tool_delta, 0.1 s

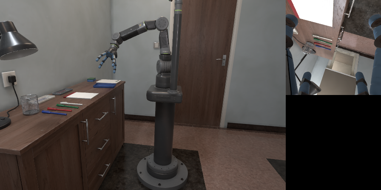R -276 143 1370, -29 81 -51, 73 -16 -67, 150, tips 0 -86 147, 86 0 147, 0 86 147, -86 0 147. Camera 1164, 0 26 97, 100 -2 0

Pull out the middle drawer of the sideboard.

R532534555486499484500
